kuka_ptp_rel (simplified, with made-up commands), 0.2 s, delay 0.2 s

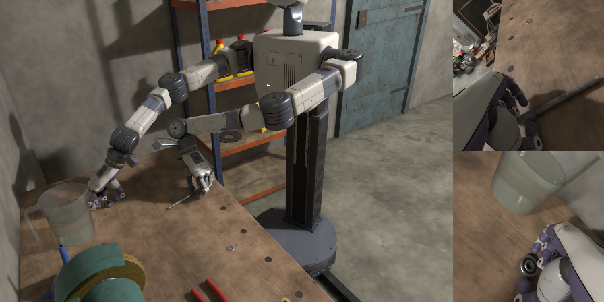R joints 80 20 -92 37 -119 50 -133, 803 -256 355, 1 0 -100, 96 -28 1, 27, tips 16 18 106, 16 75 108, 6 44 74, -10 40 66, -22 39 59. L joints 79 -13 -97 51 58 -107 145, 600 -49 356, 13 -1 -99, -18 -98 -1, 14, tips 17 -26 106, 17 -68 107, 6 -44 74, -10 -40 66, -21 -39 60. Torso joints 693. Base. Camera 1218 612 1015, -67 -56 -49, -61 79 -7

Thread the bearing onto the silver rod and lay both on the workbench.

R: PTP_REL {A1 -0.02, A2 -0.16, A3 0.03, A4 -0.28, A5 0.07, A6 -0.03, A7 -0.15}
R: GRIP(24.7)
R: SET_thumb({thumb_x 0.5, thumb_y 2.5, thumb_z 0.0})
R: SET_index({index_x 0.4, index_y -2.3, index_z -0.3})
L: PTP_REL {A1 0.00, A2 -0.02, A3 -0.03, A4 -0.09, A5 0.02, A6 0.06, A7 -0.06}
L: GRIP(12.9)
L: SET_thumb({thumb_x 0.5, thumb_y -2.8, thumb_z 0.1})
L: SET_index({index_x 0.5, index_y 2.0, index_z 0.0})
